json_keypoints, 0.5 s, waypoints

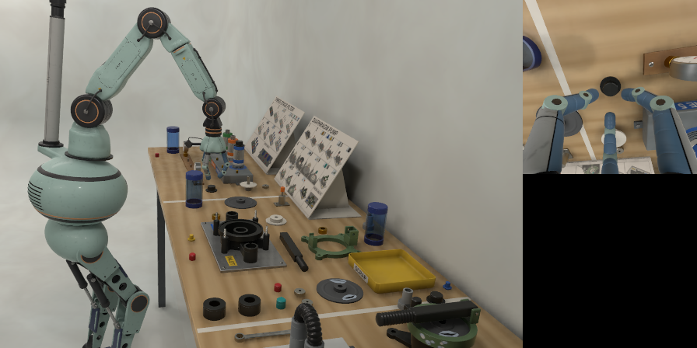R 290 -296 65, -1 1 -100, 92 39 0, 39, tips 0 -27 146, 24 14 147, -24 14 146. Base. Camera -852 -1690 641, 68 67 -30, 72 -70 5
{"arm": {"points": [291.0, -296.4, 184.6, 263.2, -307.4, 64.7, 317.3, -284.2, 64.4], "thumb": [0.0, -27.1, 146.4], "index": [24.0, 13.9, 146.7], "middle": [-23.7, 14.1, 146.3]}, "base": [0.0, 0.0, 0.000]}

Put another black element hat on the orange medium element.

{"arm": {"points": [291.3, -296.3, 139.6, 263.3, -307.3, 19.7, 317.7, -284.0, 19.5], "thumb": [0.0, -27.2, 146.4], "index": [24.2, 14.7, 146.9], "middle": [-23.6, 14.0, 146.3]}, "base": [0.0, 0.1, 0.000]}
